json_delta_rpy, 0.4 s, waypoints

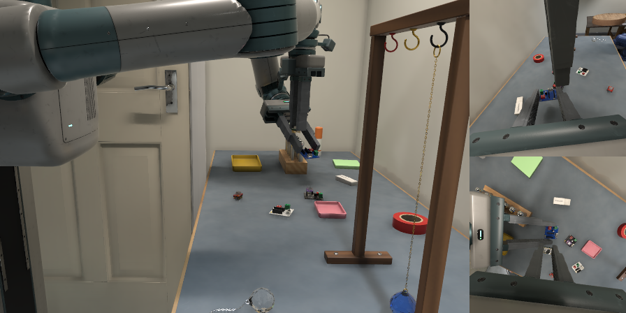R 612 123 155, -1 -1 -100, 38 -93 0, 20. L 639 137 98, 31 -78 -54, -93 -37 0, 41. Camera 457 -789 294, 0 97 -24, 100 0 1

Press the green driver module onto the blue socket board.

{"right": {"position": {"x": -0.1, "y": 0.1, "z": 0.0}, "grip": 0.08}, "left": {"position": {"x": -53.6, "y": -5.2, "z": -11.1}, "grip": 0.24}}
